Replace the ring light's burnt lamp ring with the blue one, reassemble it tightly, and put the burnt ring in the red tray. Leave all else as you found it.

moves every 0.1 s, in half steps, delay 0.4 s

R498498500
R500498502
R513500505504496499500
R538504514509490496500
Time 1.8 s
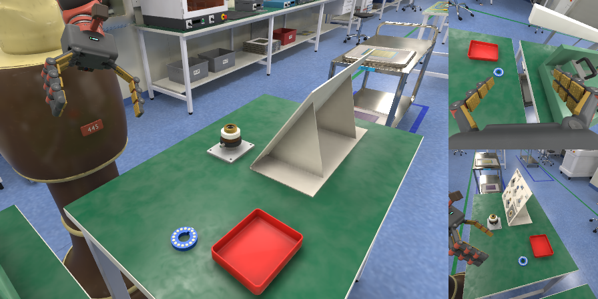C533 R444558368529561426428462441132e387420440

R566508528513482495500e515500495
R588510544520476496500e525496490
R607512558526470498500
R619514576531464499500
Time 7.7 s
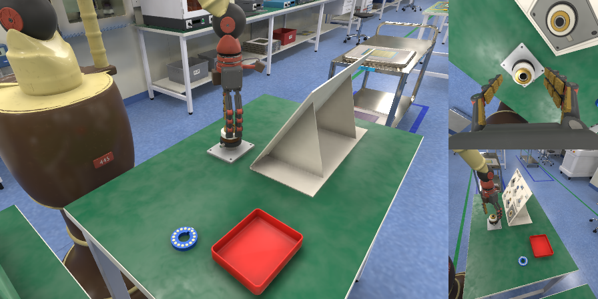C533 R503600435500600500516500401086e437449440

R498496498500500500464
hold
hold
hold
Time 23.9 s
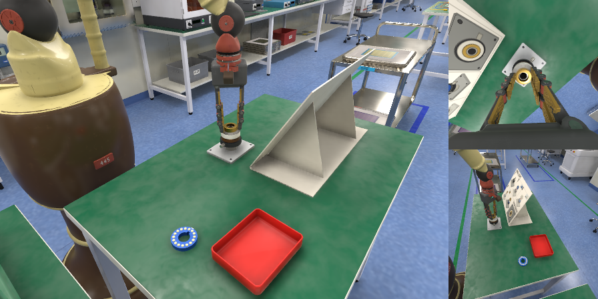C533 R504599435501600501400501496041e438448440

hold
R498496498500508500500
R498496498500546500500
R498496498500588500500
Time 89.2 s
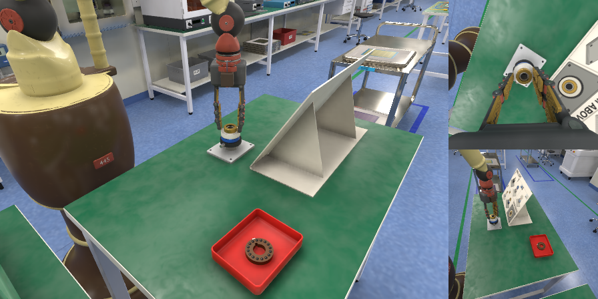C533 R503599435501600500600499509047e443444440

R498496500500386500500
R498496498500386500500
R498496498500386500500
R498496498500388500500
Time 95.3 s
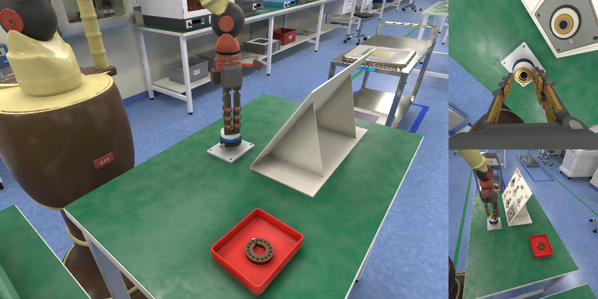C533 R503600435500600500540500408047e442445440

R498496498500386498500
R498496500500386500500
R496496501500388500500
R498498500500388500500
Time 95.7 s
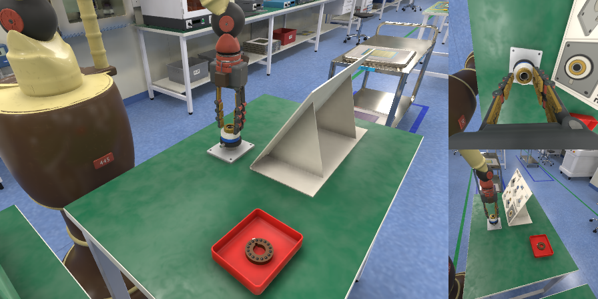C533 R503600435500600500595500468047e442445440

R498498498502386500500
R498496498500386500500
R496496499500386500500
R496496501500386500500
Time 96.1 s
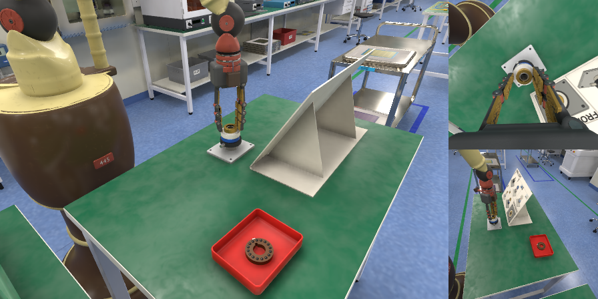C533 R503600435501600500588500548047e442445440

R498496500500388500500
R498496500500388500500
R498498498500386500500
R498498498500386500500
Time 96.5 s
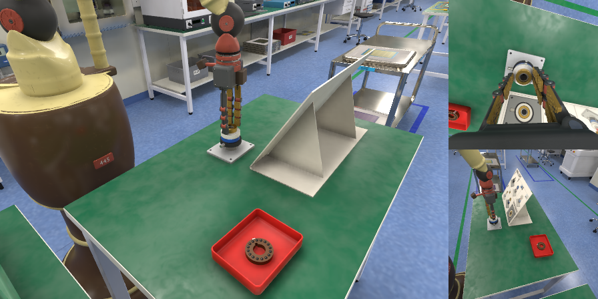C533 R503600435501600500522500598047e442445440

R498496500500386500500
R496496501500386500500
R496496501502388500500
R496496499502388500500
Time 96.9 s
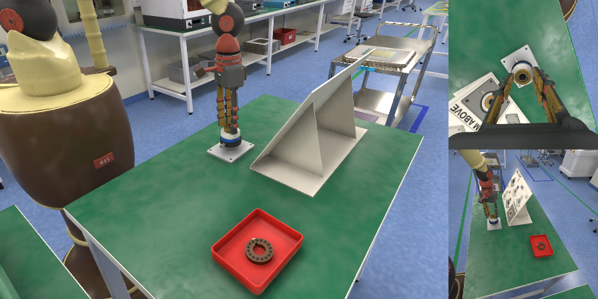C533 R503600435501600500443501582047e442445440

R498496498500386500500
R498498500500386498500
R498498500500416498500
R496496501500460500500
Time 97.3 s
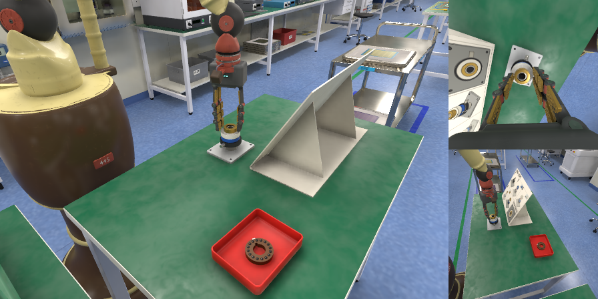C533 R503600435501600500400501502047e442445440

hold
R498496498500500500480
hold
hold
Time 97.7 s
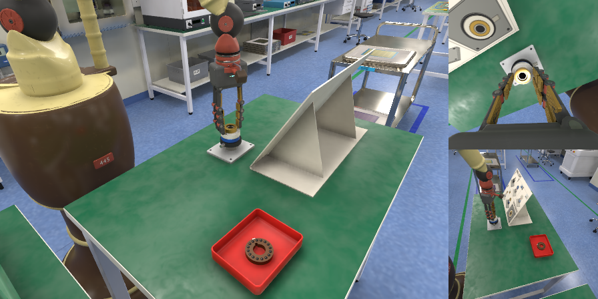C533 R503600435501600500411501455047e442445440

hold
hold
hold
hold
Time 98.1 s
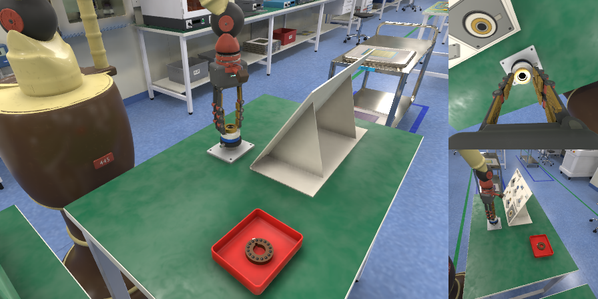C533 R503600435501600500411501455047e442445440

hold
hold
R494498499500530500500
R494498499500574500500
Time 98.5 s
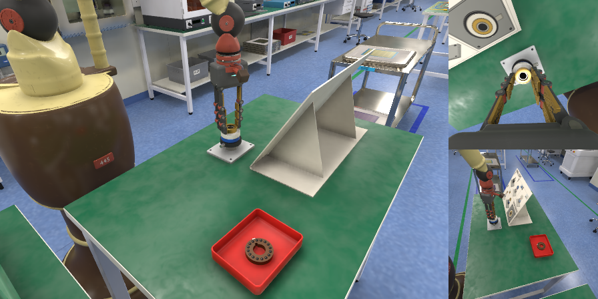C533 R503600435501600500411501455038e442445440

R494498499500604500500
R494498499500614502500
R494498499500616502500
R494498499500616502500
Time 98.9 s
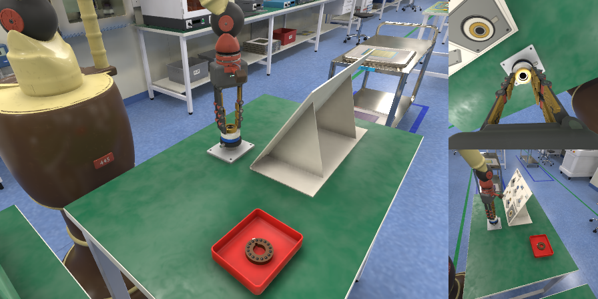C533 R503600435502600500401502488038e442445440

R492498500500614500500
R492498500500614500500
R492498500500616502500
R492498500500616502500
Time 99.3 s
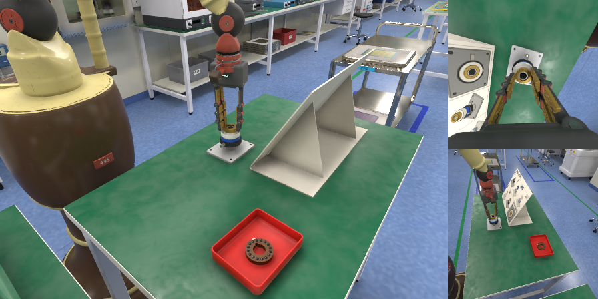C533 R504600435501600500418501557038e442445440

R492498500500614502500
R492498500500614502500
R492498500500616502500
R492498500500616502500
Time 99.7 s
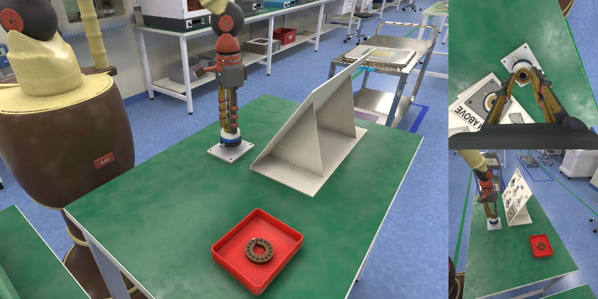C533 R504600435502600500498500600038e441445440

R492498502500614502500
R492498502500614502500
R492498502500616500500
R492500502500616500500
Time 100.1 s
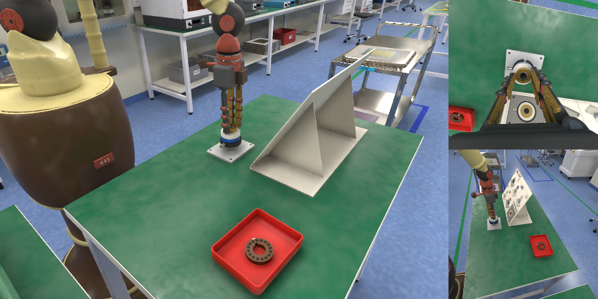C533 R504600435501600500573499569038e441445440

R492500502502614500500
R492500502502614502500
R492500502500586502500
R494500501500542502500
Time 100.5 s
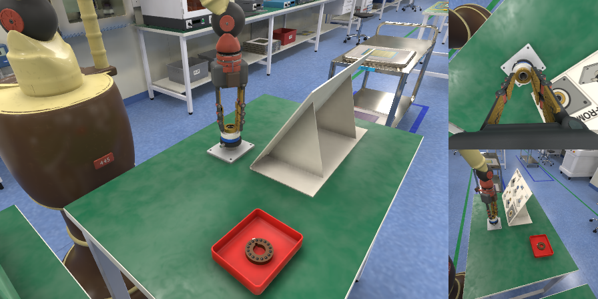C533 R504600435501600500600499492038e441445440

Re524494499
Re524494499
hold
hold
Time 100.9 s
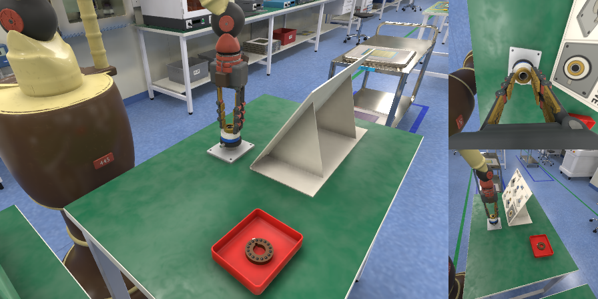C533 R503600435501600500585499447038e441445440

R494500501500502500500
R494500501500512500500
R494500501500524502500
R494500501500530502500
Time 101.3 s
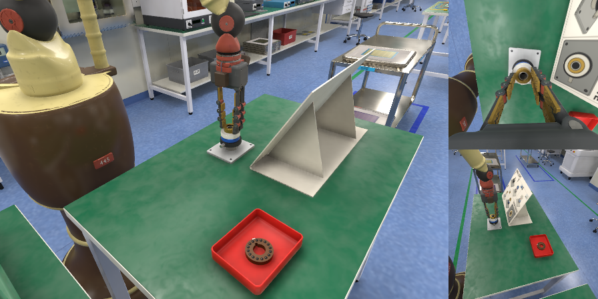C533 R504600435501600500584499446038e442445440

R494500501500530500500
R494498501500530500500
R494498501502530500500
hold
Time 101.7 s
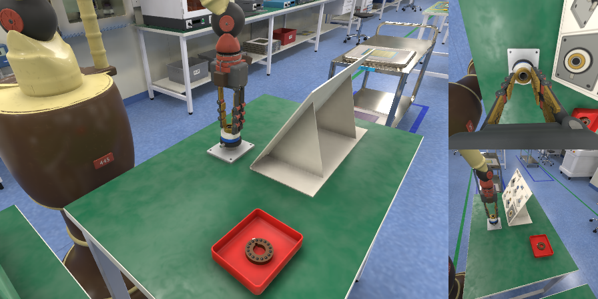C533 R504600435501600500576499435038e442445440

R494498501500508502500
R494500501500502502500
hold
hold
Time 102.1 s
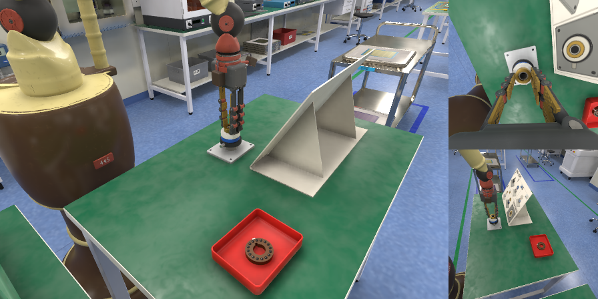C533 R503600435501600500563499422038e442445440

R494498501500512500500
R494498501500522500500
R494498501500526502500
R494500501500526502500
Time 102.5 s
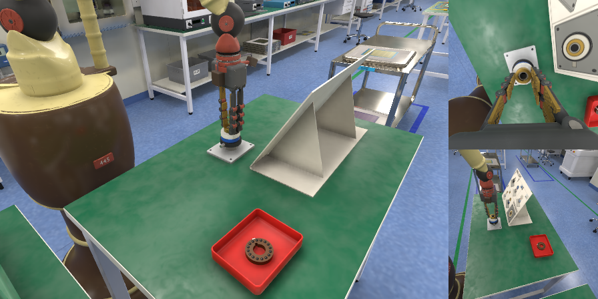C533 R503600435501600500562499422038e442445440

R494498501500518500500
Re520500496
hold
hold
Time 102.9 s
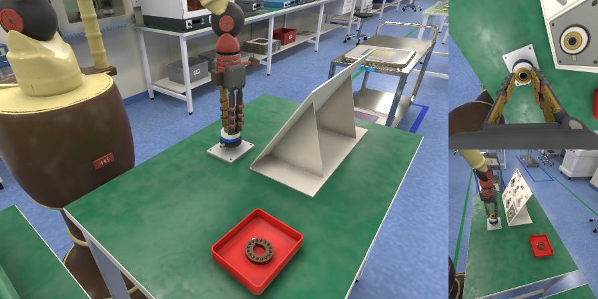C533 R503600435501600500548499412038e442445440

R494500501502512502500
R494500501502522502500
R494498501500526500500
R494500501500526500500
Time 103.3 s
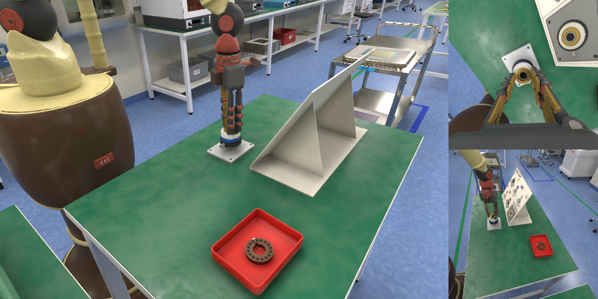C533 R503600435501600500545499411038e443444440

R494498501500518502500
hold
hold
R494496501500500500500
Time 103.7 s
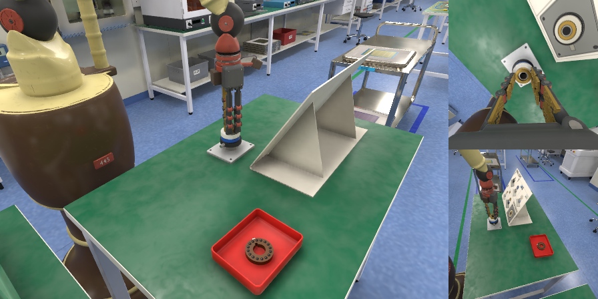C533 R503600435502600500529499404038e443444440

R494492501
hold
hold
hold
hold
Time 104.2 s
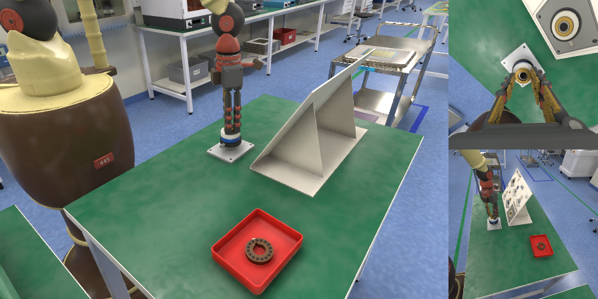C533 R503600435501600500527500404038e443444440

R496494501
R498492500
R498488500
R498486500
R498484500500488500500
R498488498500454500500
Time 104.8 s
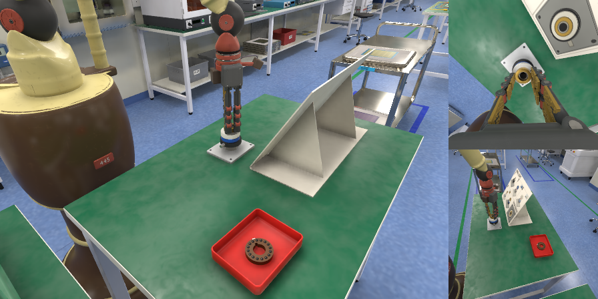C533 R503599435501600500527500404038e442444440

R498490498502422500500
R498492498502408500500
R498492500500406500500
R498492500500406500500
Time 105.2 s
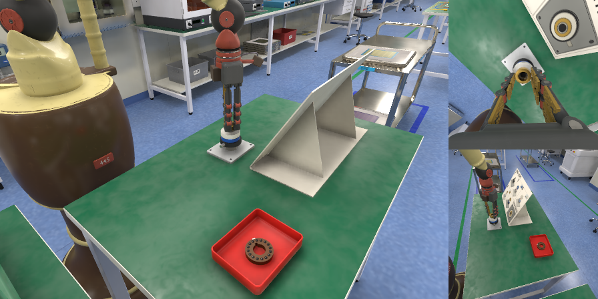C533 R503597435501600500540500408038e441443440

R498492500500416500500
R498494498500452500500
R496496499500484500500
hold
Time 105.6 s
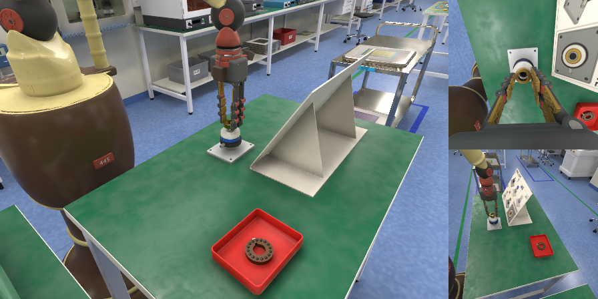C533 R503596435501600500585500447038e441442440

hold
R498500498
R500504498
R500506498
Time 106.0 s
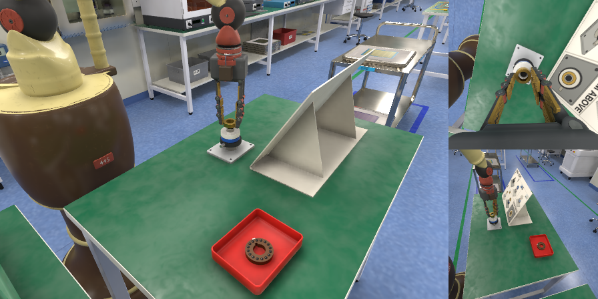C533 R503595435500600500597500475038e440442440

R498506500
R496504501
R496502501
R496502499
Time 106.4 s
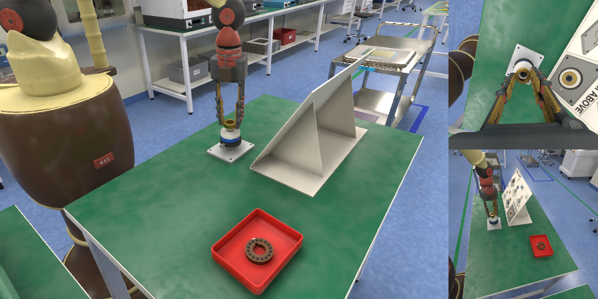C533 R504596434500600500597500475038e442443440

R496502499500502500500
R498502500500514500500
R498500500500530500500
R496498501500536500500
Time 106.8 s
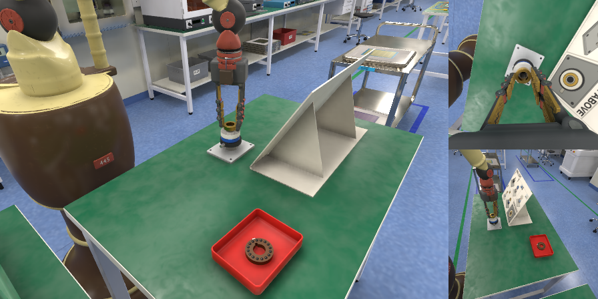C533 R504598435500600500597500475038e442444440

R496498499500538498500
R496498499500538498500
R498498500500536500500
R498498500500522500500
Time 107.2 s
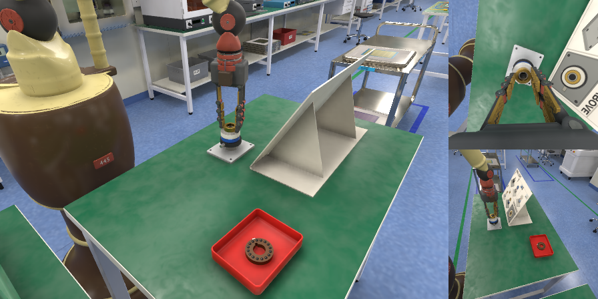C533 R504599435500600500592500461038e443444440

hold
hold
hold
R498488498
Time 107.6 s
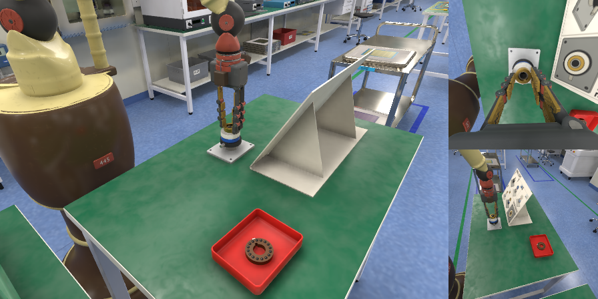C533 R504599435501600500579500439038e443444440

R498482500
R498476500
R496474501502500500500
R496478499507500496500
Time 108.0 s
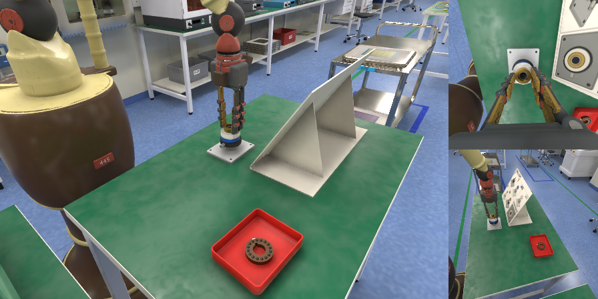C533 R504598434501600500578499438038e442444440

R495486497514498491500e494490481
R495490495523496483500e487492470
R495490495528494479500e482496463
R493492495532494477500
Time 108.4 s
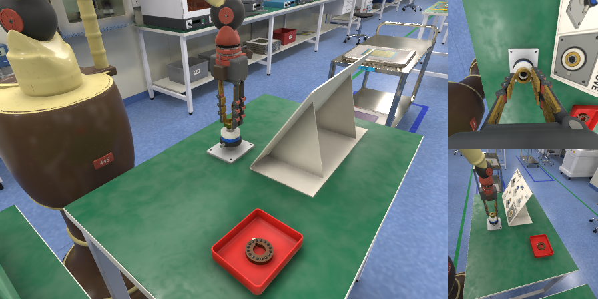C533 R503595435502600502578500438038e439441440

R495490495532494477500
R495492495532494477500
R495496495534494476500
R497498495534494476500
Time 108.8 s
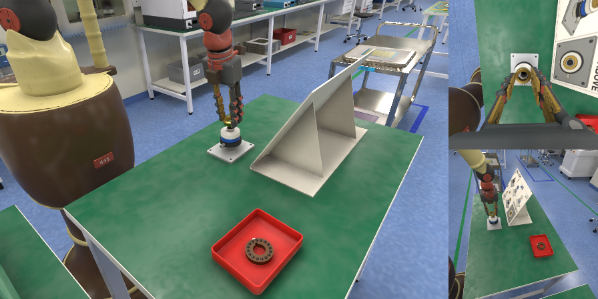C533 R503593434517596523581500441038e435440433

R497500495534494476500
R497500497534494478500
R497500497534494478500
R497500495534494478500
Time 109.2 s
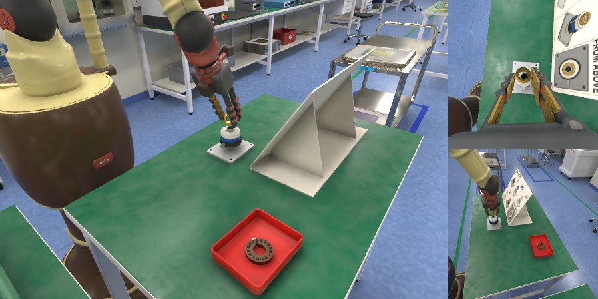C533 R502593432530584546584500445038e431445424

R495502495534494478500
R495502497534494480500
R495502497534494480500
R495502497534494480500
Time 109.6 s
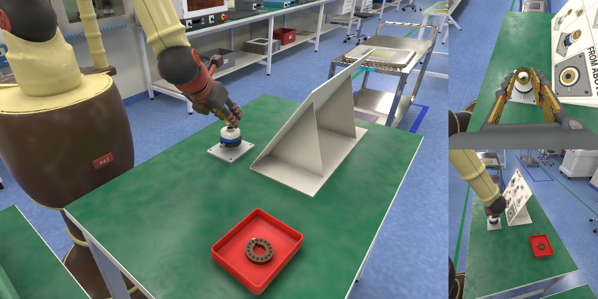C533 R502594432537568563586500449038e433455412

R496504499535494482500
R498504498535494482500
R498504498537494482500
R496504499537494483500
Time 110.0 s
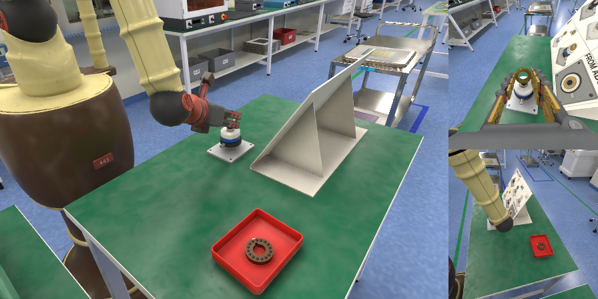C533 R502595431542544579588499453038e438468401

R496504501535494484500
R496502501528496488500
R496502501521498491500
R496500501511498495500
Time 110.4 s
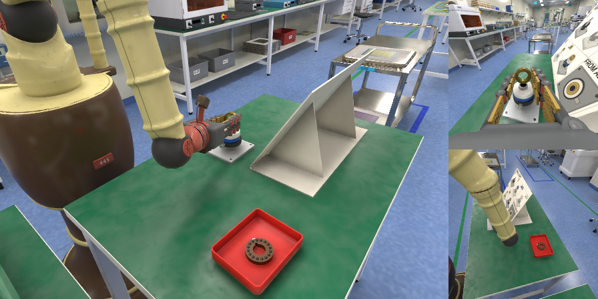C533 R502596430541514590591500458038e444486391

hold
R498496500
hold
hold
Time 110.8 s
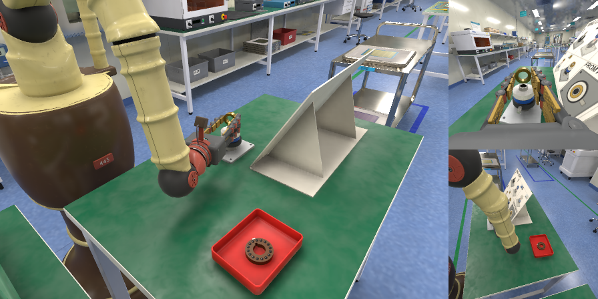C533 R502597430540500592592500460038e448498388

R496502499
R496508499
R496510499
R498506498
R498500500500502498500
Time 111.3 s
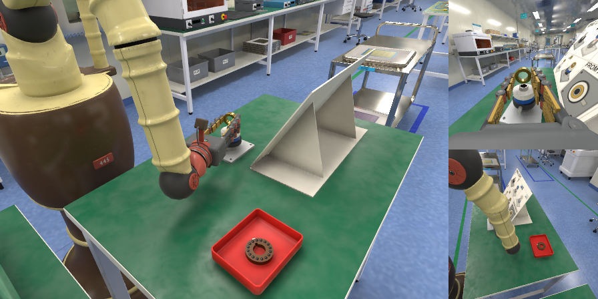C533 R502597430540500592592500460038e448499388

hold
R496498501500500500500
hold
R498498500500500500515
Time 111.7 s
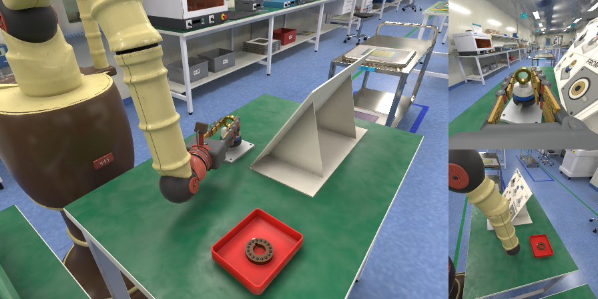C533 R502599430540499592592500460038e448501387

R498498500500500500508
hold
hold
hold
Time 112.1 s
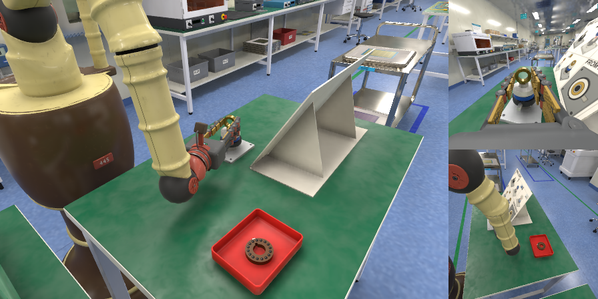C533 R501599430540499592592499460038e448501387

hold
hold
R496496499
hold
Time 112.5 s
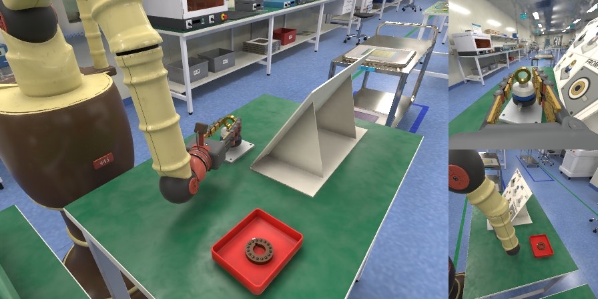C533 R502600430540499592592500460046e448501387

hold
hold
R498496500500500500514
hold
hold
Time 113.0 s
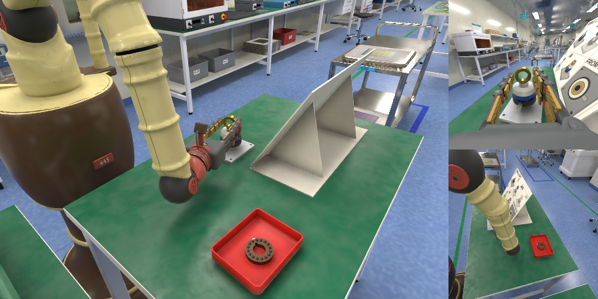C533 R501599430540499592592500460046e448501387

hold
hold
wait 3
R496496501496500501500
R496494501489500505500
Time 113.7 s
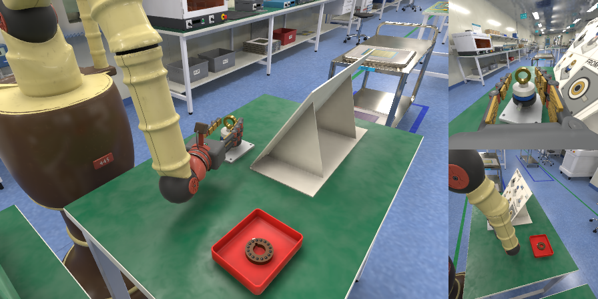C533 R501599430540499592592500460060e448501387

R498492500479500509500
R498490500470500513500
R498488500466500514500
R498488500464498514500
R498490500465498516500
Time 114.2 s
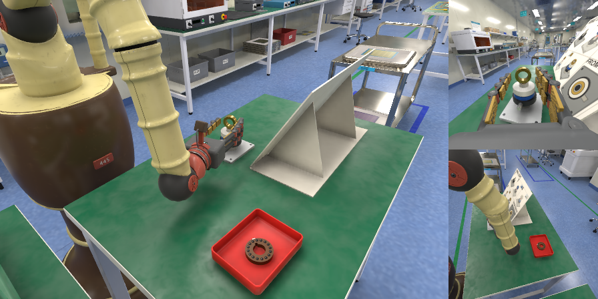C533 R501599430540508591592500460060e447495389

R498490502463500517500
R498490502463500517500
R498488502463498517500
R500488502465498516500
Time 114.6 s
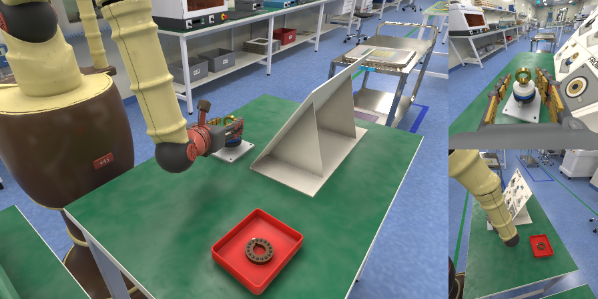C533 R501598430538531587592499460060e442478396

R498490502465500516500
R499492504465500516500
R499490504462498515500
R499492504463498517500
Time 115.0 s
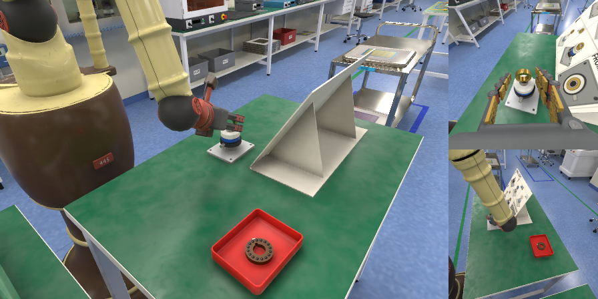C533 R502596431533557575592500460060e438462407

R499492504465500516500
R499494504465500516500
R499492504463498517500
R499492506463498517500
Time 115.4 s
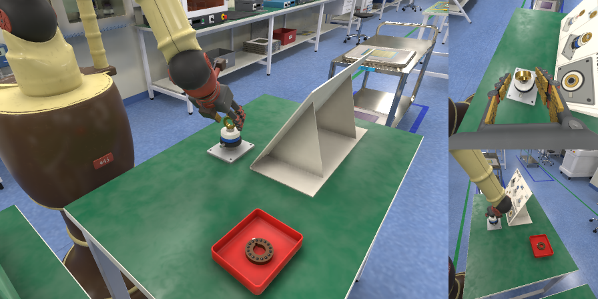C533 R502595432525578557592499460060e435451418

R499494506465500516500
R501494506465500516500
R499496504463500517500
R499496504463500517500
